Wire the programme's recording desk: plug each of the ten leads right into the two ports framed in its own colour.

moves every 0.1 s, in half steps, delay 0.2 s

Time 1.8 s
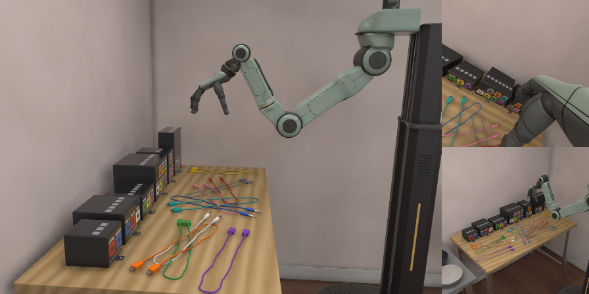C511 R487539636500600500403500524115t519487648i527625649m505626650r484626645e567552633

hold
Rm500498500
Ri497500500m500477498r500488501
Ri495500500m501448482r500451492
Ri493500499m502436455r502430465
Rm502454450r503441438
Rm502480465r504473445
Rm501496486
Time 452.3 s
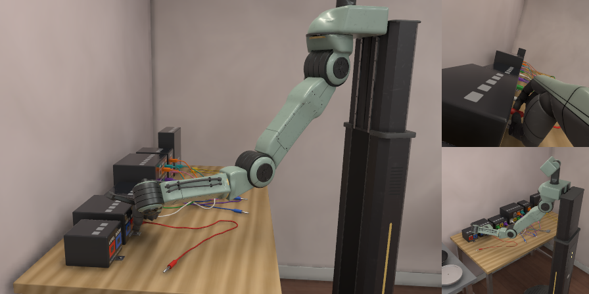C511 R434620534468588534518471594000t520542628i525566631m508554576r487551567e525572528

hold
Rt504511495i502489494
Rt499500500i500499500
Rt500499500i500501500
hold
Rt500500499i500501499
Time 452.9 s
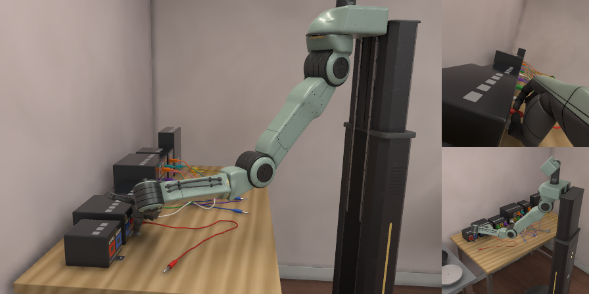C511 R434620534468588534518471594000t520541629i526566632m508554576r487551567e525572528

Rt500499500i500501500
Rt500495500i499505500m500500501r500500501
Rt501491500i498512499m500499506r500498506
Rm500500507r500499506
Rt502497500i499505500m500500507r500499506
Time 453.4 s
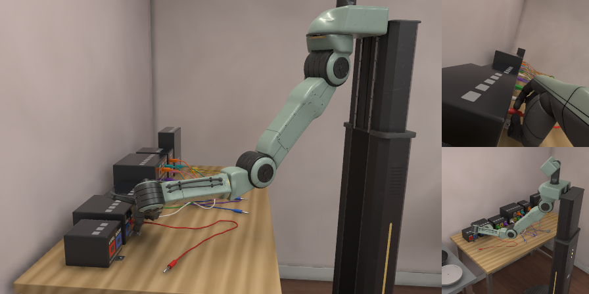C511 R435620534468588534518471594004t520539629i525569631m508554576r487551568e526572528

R504500499500496503500t501502500m499500507r500499506
R513502499500492503500m499499506r500499505
R520504500500488503500t500502500i500499500r500499504
R520506500500488503500m500500502
R517504500500490503500
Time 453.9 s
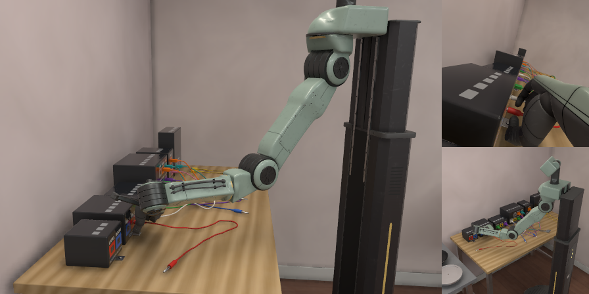C511 R436620534465588532514471595012t522534628i523578631m508552588r487549578e531577531

R511502500501492501500
R506502500
hold
hold
Rt500503500i500496500
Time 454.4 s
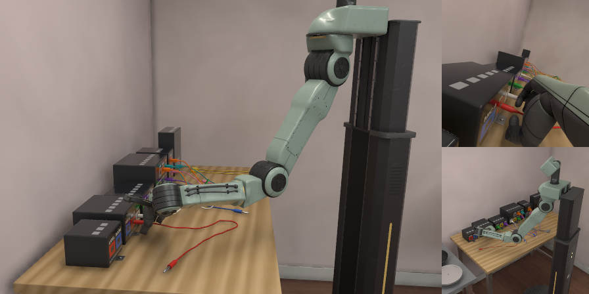C511 R439621534462587530508471595011t522535629i524578631m508553589r487548579e536581533

Rt500504500i500495500
Ri500495500
Rt500503500i501495500
Ri501494500
Rt500502500i501494500
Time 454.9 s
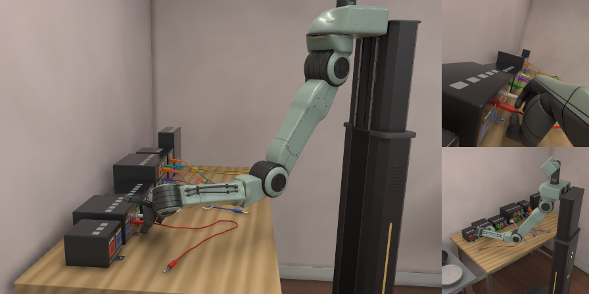C511 R439621534462587530508471595005t522538629i524573631m508553589r487548579e536581533

Rt500502500i500494500
Rt500504500i500494500
Rt500504500i500499499
R501500499t500505500
Rt500501499i501496498
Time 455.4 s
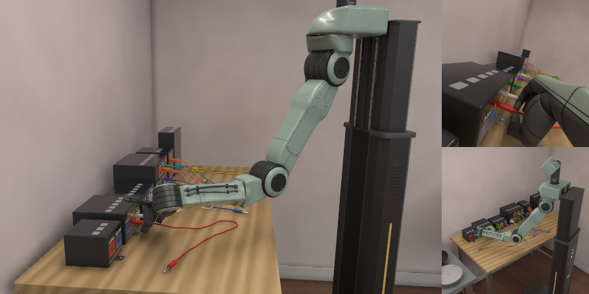C511 R439621534462587530508471595000t522542629i525566632m508553589r487548579e536581533

Rt500503498i501493498m500500497r500500497
Rt500501498i501494498m500500496r500500496
Rm500500496
Rt500502499m500500496r500500497
Rt500505498i501494497m500500496r500501497
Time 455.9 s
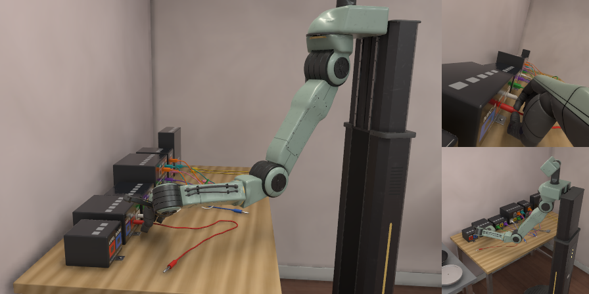C511 R440621534462587530508471595000t522543629i525564631m508553586r487548576e536581533

Rt500507497i501492496m500500496r500500497
R499500499t501508496i502491495m500500496r500501497
R496500499t501509496i502490495m500500496r500501497
R492500500t501510495i502489494m500500497r500501497
R486500500t501511495m500501497r500501497
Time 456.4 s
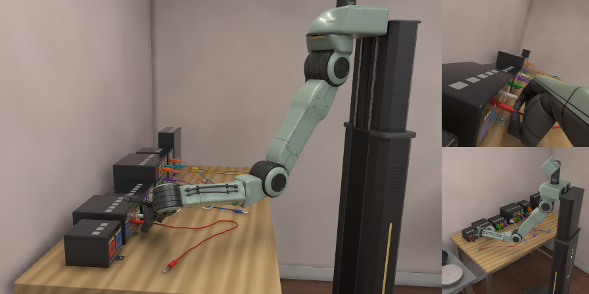C511 R440621534462587530508471595000t523543628i525564631m508553580r487549572e536581533

R482500501i503488493
R479500501t502511495r500501498
R480500500r500501499
R482500499499498501500
hold
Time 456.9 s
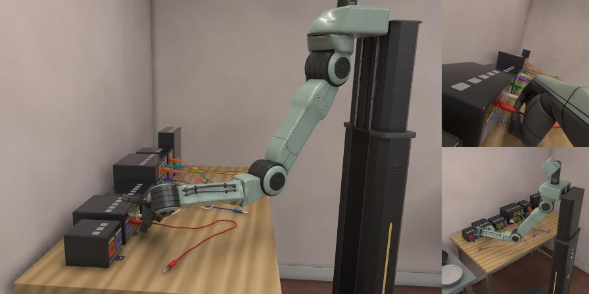C511 R438621534462587531508470595000t521544628i525564630m508554576r487551568e534580532

hold
R484500499
R490500499
R493500499
R497500497
R499500499
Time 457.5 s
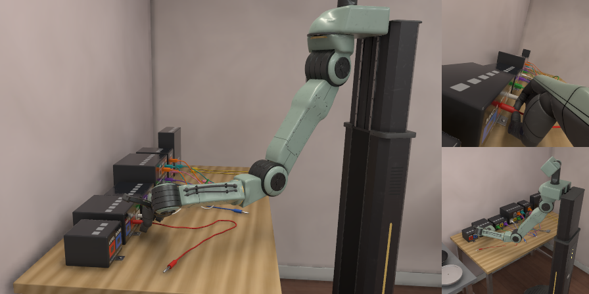C511 R439621534461587530508471595000t522544628i525564631m508554576r487551567e535580533

hold
hold
Rt502509495i502490494r500500501
Rt501502498i500499497m500499505r500498505
Rt501494501i499510500m500497508r500500508
Rt500491501i498513500m500499507r500498510
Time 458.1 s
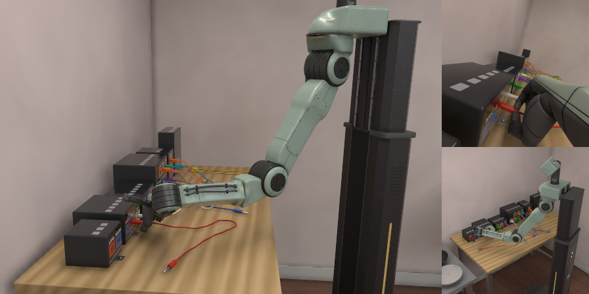C511 R439621534461587530508471595000t522544628i525564630m508553577r487551569e535580533

Rt500491502i498513501m500500504r500498508
Rt500495500i499506500m500500503
Rt500499500m500500505
Ri500499500
R506490497m500501503
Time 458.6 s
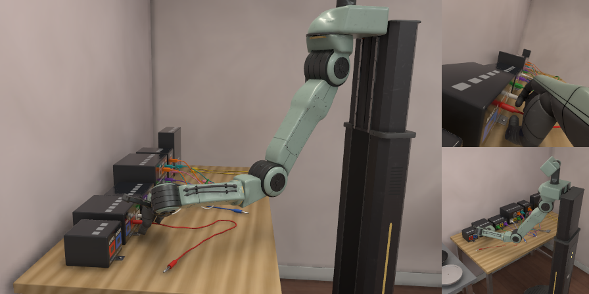C511 R438621534461587530508471595012t522535629i523578630m508552586r487548580e535580533

R516472493
R528462483499492499500
R538462470494478500500
R544470462492466500500
R544482453490456499500
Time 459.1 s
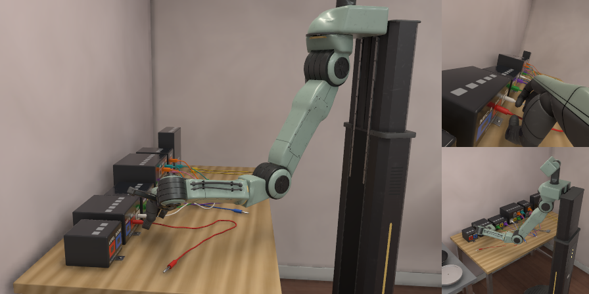C511 R443615531460588526503472596011t522535629i523578631m508552589r487548580e538582533

R544492445489448497500
R545496441487442496500
R545500438487438496500
R544504436487436493500
R544506436487436490500
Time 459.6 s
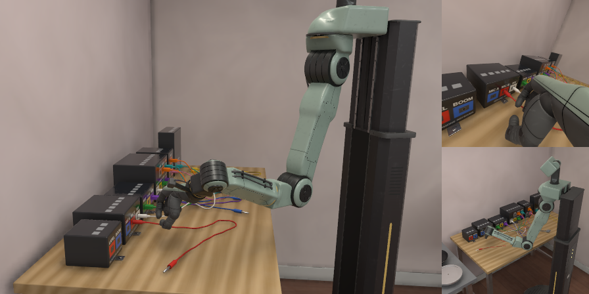C511 R456611513458590493452484586011t522535629i523578631m508552589r487548580e562594544

R538506439489440489500
R534508443490444490500
R530514450491450492500
R524518459494460492500
R514524475496476493500
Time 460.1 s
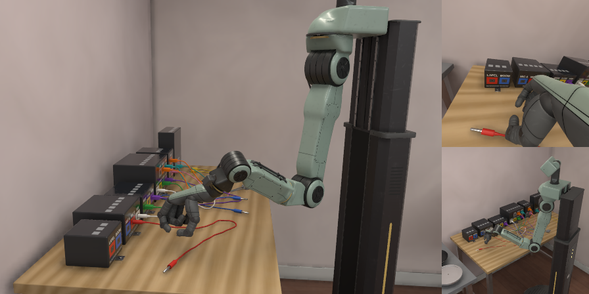C511 R467613497476592468415496552011t522535629i523578631m508552589r487548580e570596552

R506530489497490497500
R500522497499496499500
R500508500
hold
hold
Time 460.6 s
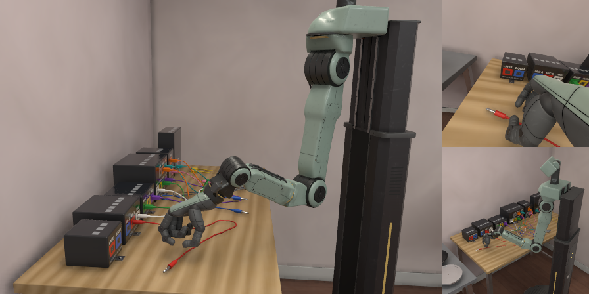C511 R470619492485592463407500538011t522535629i523578631m508552589r487548580e573597554

R497506494
R494514486
R490518479499500501500
R489522477
R491524477499502501500
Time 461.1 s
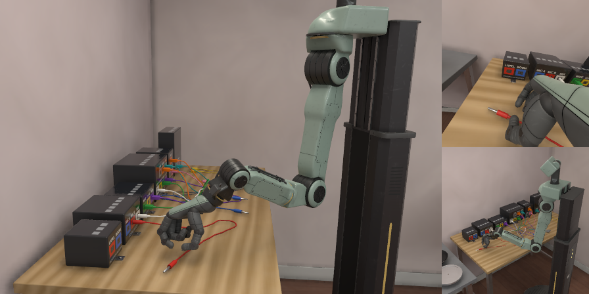C511 R469621489485592463407500538011t522535629i523578631m508552589r487548580e572597554

R491524480
R494524486
R497522492
R499516499
R500510500
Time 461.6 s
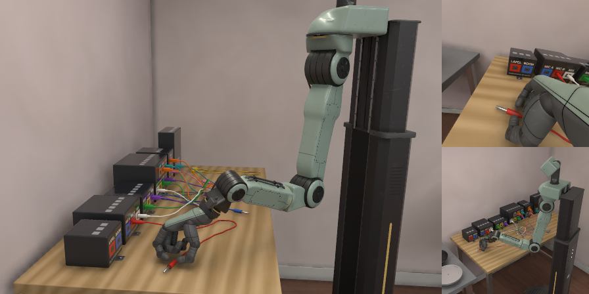C511 R467627484484591462408500538011t522535629i523578631m508552589r487548580e570596552

R500506500
hold
hold
Rt500503500i501496500
Rt500504500i501495500
Ri501495500
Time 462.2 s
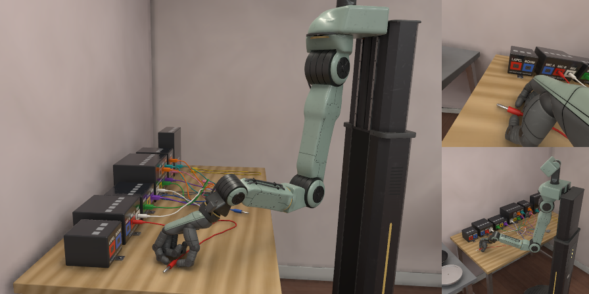C511 R467629484484591462408500538010t522535628i523577631m508552589r487548580e570596552

Ri500495500
Rt499502500i500495500
Ri500495500
Rt500502500i501495500
Rt500499501i500499500
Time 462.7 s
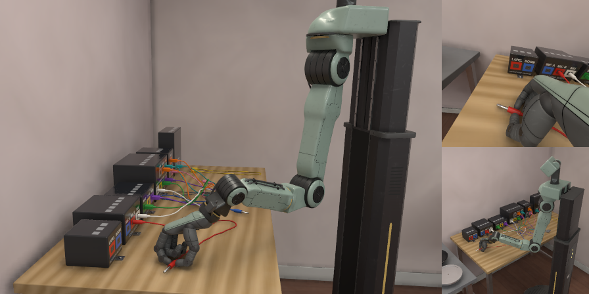C511 R467629484484591462408500538003t523539628i524569631m508552589r487548580e570596552

Rt500502499i500498498m500500499r500500499
Rt500506497i501495496m500500496r500500496
Rt501508496i502492495
Ri501493497m500500496r500500496
Rt500505499i500495499m500500496r500500496
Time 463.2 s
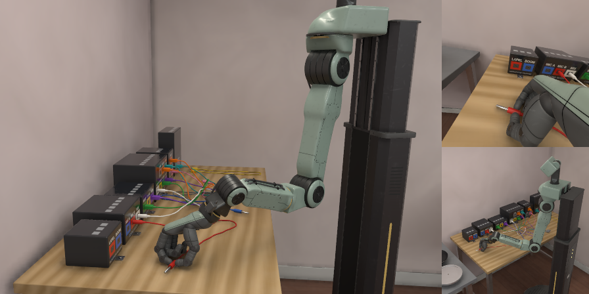C511 R467629484484591462408500539000t523541627i525567630m508553587r487548578e570596552

R500498500t500503500i500497500m500500496
R500494500i501497499m500500496r500500497
R500492500m500500496r500501497
R500486500t501505498i501495498m500500496r500501497
R500480500
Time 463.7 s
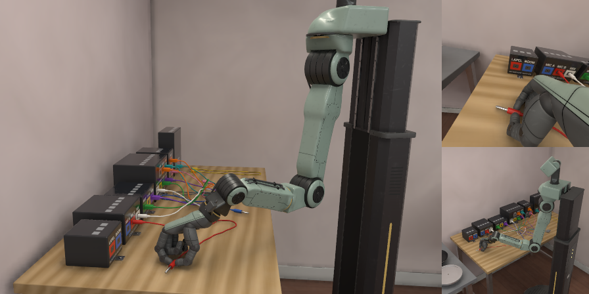C511 R467629484484591462408500539000t522541628i525567631m508553581r487548572e570596552

R500476500m500501498r500501498
R500474500
R500474500
R500478500r500501499
R500482500
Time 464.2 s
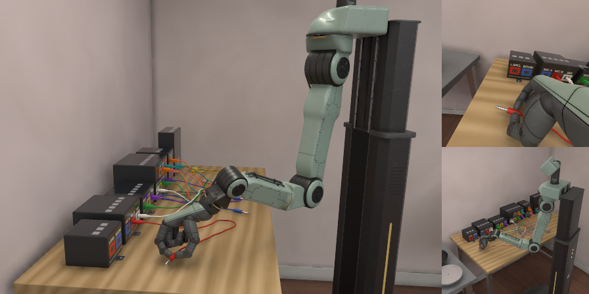C511 R467622484484591462408500539000t523541628i525566631m508554577r487550569e569596551

R500488500
R500492500
hold
hold
hold
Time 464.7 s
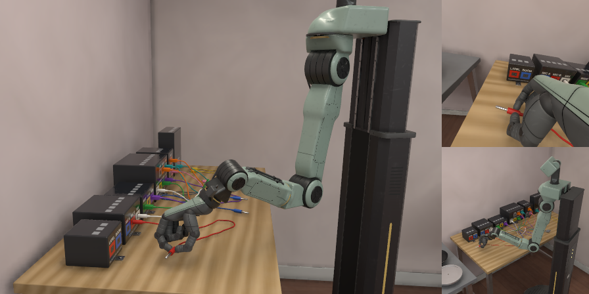C511 R467619484484591462408500539000t523541628i525566631m508554577r487551568e569596550

R496500501500512500500t501506498i501494497r500501500
R492498500500524497500t501507498m500500499
R487498499500532494500
R486498500500540494500t501508497i501493496
R486498500499544496500t501509496i501492495
R486496500497544494500t502510496i502491495r500500499
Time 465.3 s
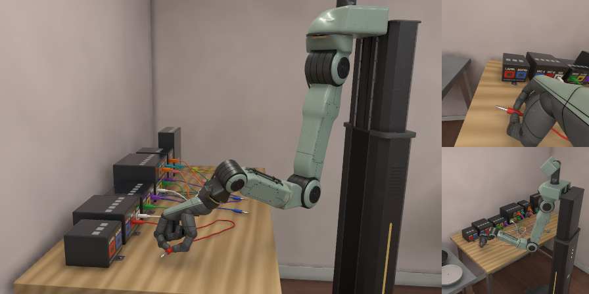C511 R465619484479591465417502556000t523541629i525566631m508554576r487552568e564594544

R483496500497544494500t502511494i502489494
R483498500497544494500t502512494i502488494
R483500500497544494500t502514493i503487493
R480500500497544494500
R477500500497542497500
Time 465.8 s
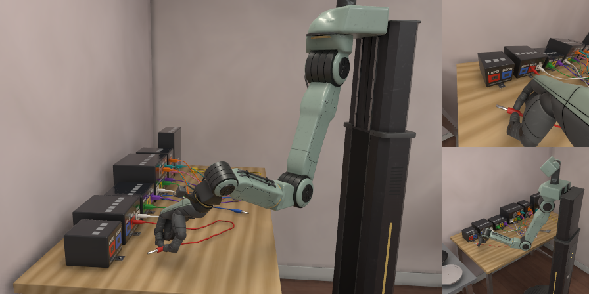C511 R460618485470592473449508585000t523542629i525566631m508554576r487552567e554589533

R476500501497544497500i494489493
R473502501494544497500t504512493i493491494
R470504501494542497500t505514492i494490493
R470508501494540497500
R469506503496536499500t504514493i502488493
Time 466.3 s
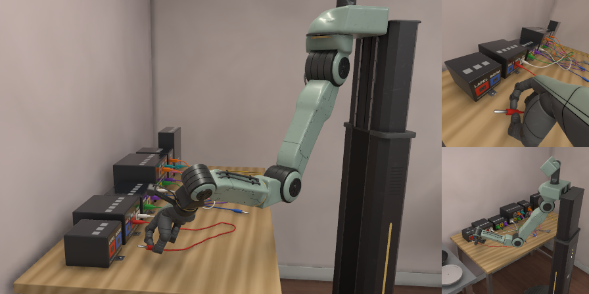C511 R454618485464592483485513598000t521542629i531564630m508554576r487552567e544581524

R469504503496530499500
R470504501496522499500
R476502501499512499500
R484500501t503512494i502490494
R492498500t503511495i502491495
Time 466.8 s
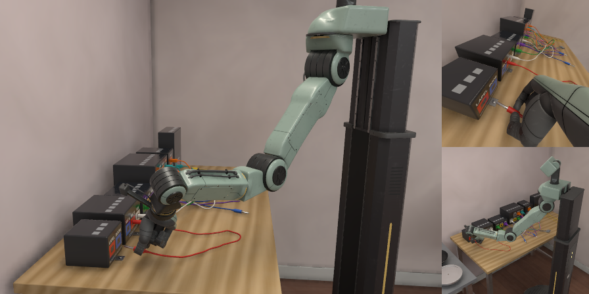C511 R445620486461592491516517597000t523542629i525566631m508554576r487552567e531570517

Rt502507497i501495497m500501499
R500500500499500501500
Rt502506497
hold
hold
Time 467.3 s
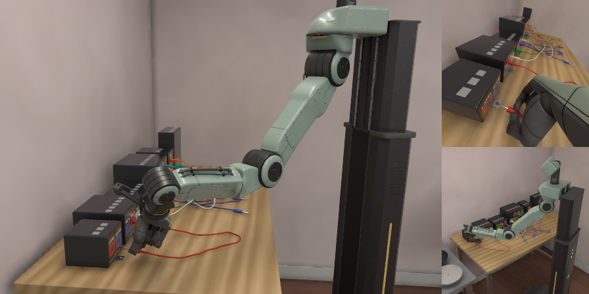C511 R443620486461592491518517597000t524542629i525567631m508555575r487552567e529568516

hold
hold
hold
R500498500500494497500
R500498500499488493500
R499496501499484490500
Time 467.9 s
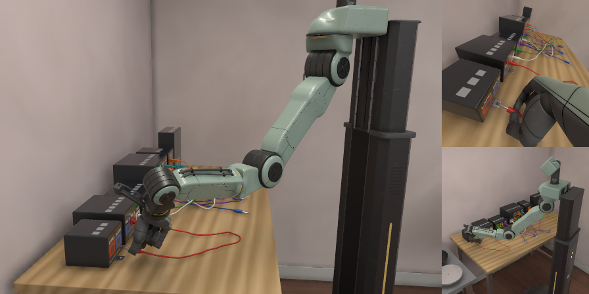C511 R443620486461592491517517597000t524542629i525567631m508555575r487552567e529568516

R497496500499482490500
R490498501499486493500
R484498501499492496500
R486498500
R490500501
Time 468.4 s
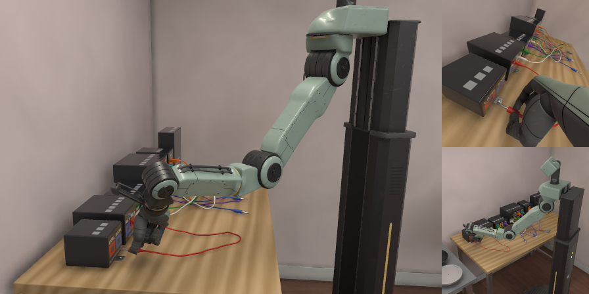C511 R442620486470594485506517598000t524542629i525567631m508555575r487552567e529569518

hold
hold
hold
hold
R497500500500498500500
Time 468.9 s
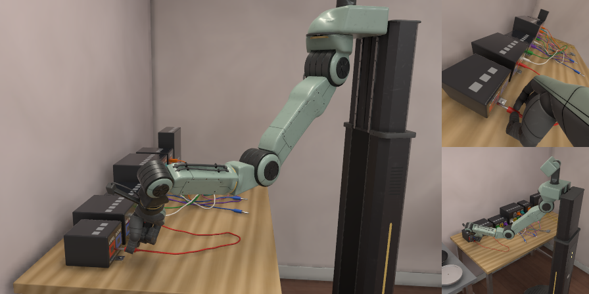C511 R440620486471594484505518598000t524542629i525567631m508555575r487552567e527567518

R496500499
R496500499t500506497m500499501
R497500500
R496498501
R493498501
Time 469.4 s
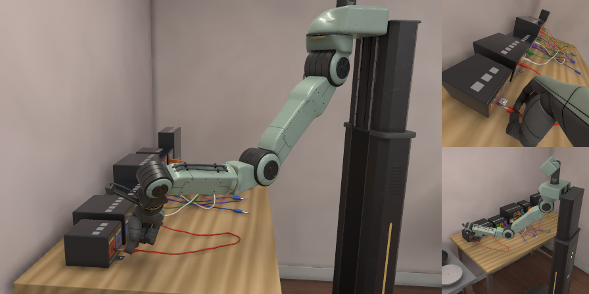C511 R439620486471594484504518598000t524542629i525567631m508554576r487552567e527567517

R490500501
R490500501
hold
R497500500
hold
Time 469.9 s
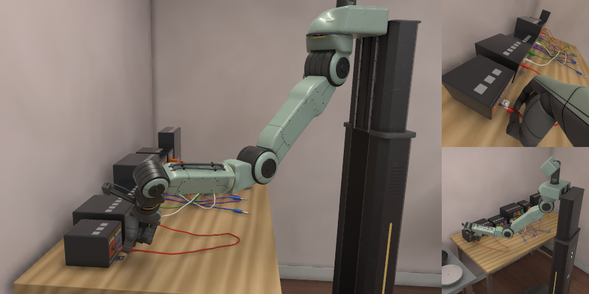C511 R437620486471594484504518598000t524542629i525567631m508554576r487552567e525566517

hold
R494500500t500507497i501492496
R487500501500498500500t500510495i502490494
R483500500
R480498500t501512495i502488494
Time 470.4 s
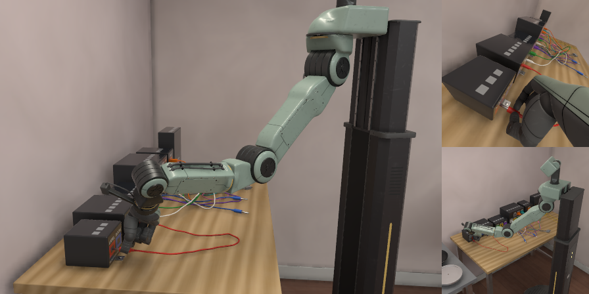C511 R436620487471594484503518598000t523542629i525567631m508554576r487552567e524565517

R479498501t502514493i503486492
R480500500t502516492i503484491
R480500500t503518491i504482489
R477500500t504520489i504480487
R477500500t505522488i504479486
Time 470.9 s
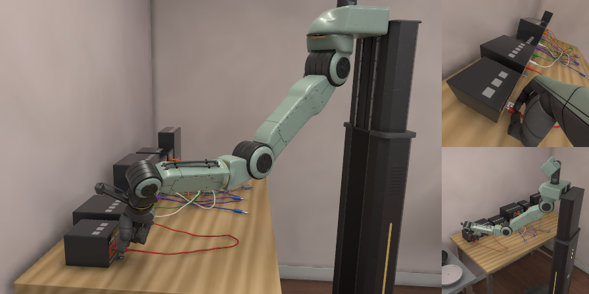C511 R433620487471594484503517598000t521542628i525567631m508554576r487552567e522562516

R480500500
hold
hold
R489500500
R490500501
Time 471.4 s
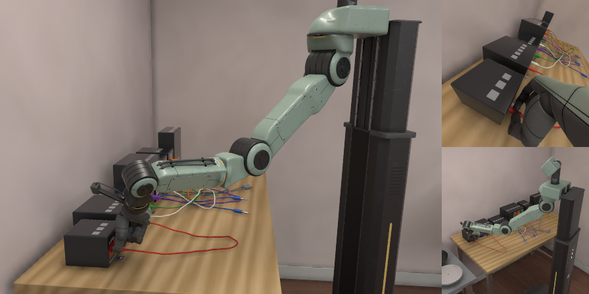C511 R430620487471594484503517598000t521542628i525567631m508554576r487552567e519559516

R494500500
R500500500
R503500500
R504500499
hold
R503500500
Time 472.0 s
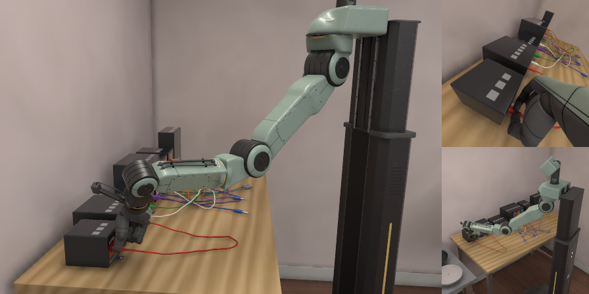C511 R431620487471594484503518598000t522542629i525567632m508554576r487552567e520560516

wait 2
Rt502511494i502488493
Rt499500500i500499500
Rt500499500i500501500
hold
Rt500499500i500501500
Rt500499500i500501500
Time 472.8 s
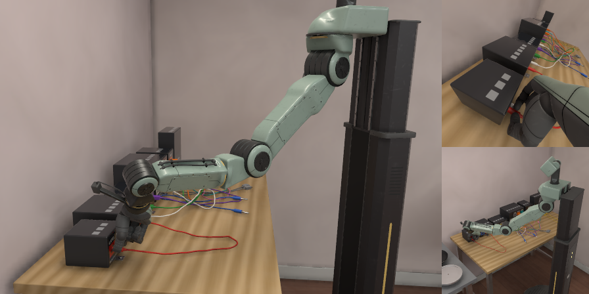C511 R431620487471594484503518598001t522541629i524568632m508554576r487552567e520561516

Rt500495500i500505500m500500501r500500501
Rt500490500i499511499m500499506r500498506
Rt500492500i499511499m500500507r500497508
Rt500497500i499505499m500500507r500497508
Rt500502500m500500507r500499506
Ri500498500m500499506r500500504
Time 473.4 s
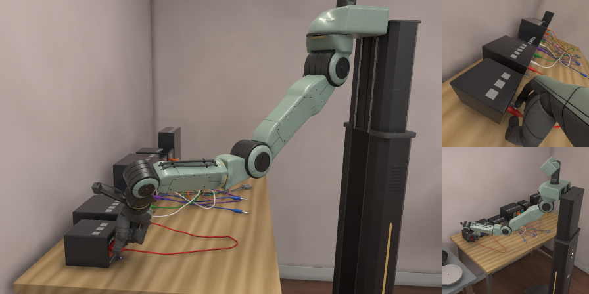C511 R431620487471594484503518598014t522533629i524578631m508553581r487550572e520561516

Rr500500503
Rm500500502
R506492503
R514478506500498500500
R520470511501492501500
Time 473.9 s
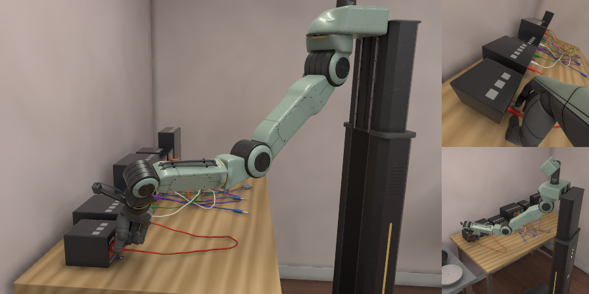C511 R431620487471594484503518598012t522535629i523578631m508552589r487548579e520561516

R524470518501488501500
R524478521501486501500
R520484517500488500500
R511490511500492500500
R506496506
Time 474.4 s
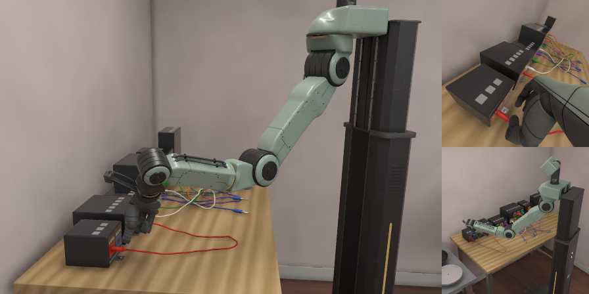C511 R436613490471594482495517598011t522535629i523578631m508553589r487548580e527569521

hold
hold
hold
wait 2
R500502500e500490500
Re501486501
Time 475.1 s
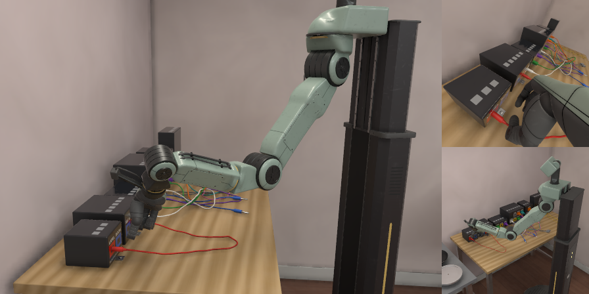C511 R438612492472594481491517598011t522535629i523578631m508553589r487548580e529572522

Re501482501
Re501480501
Re501476501
Re501474501
Re501470501
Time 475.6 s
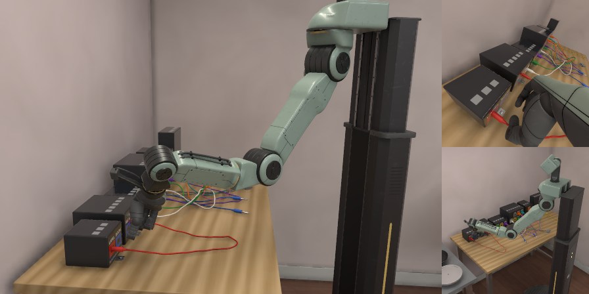C511 R438612492472594481491517598011t522535629i523578631m508553589r487548580e530568523

Re501466501
R500500500500500500500e501464501
Re500462500
Re500460500
Re500458500
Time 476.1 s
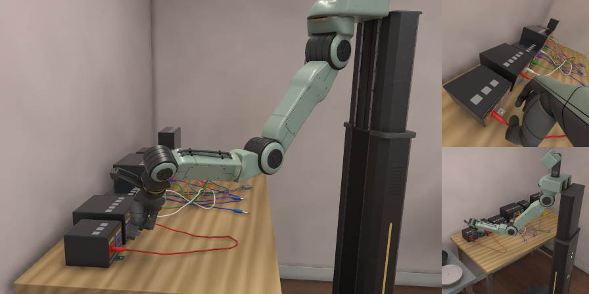C511 R438612492472594481491517598011t522535629i523578631m508553589r487548580e530559523

Re499458499
Re499458499
Re497456497
Re496454496
Re494452497
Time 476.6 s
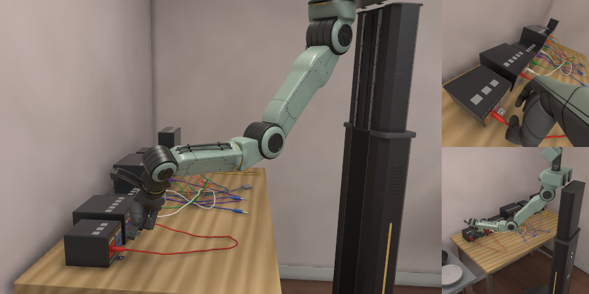C511 R438612492472594481491517598011t522535629i523578631m508553589r487548580e530545523

Re493452496
Re492454494
Re492458494
Re492462494
Re492466494
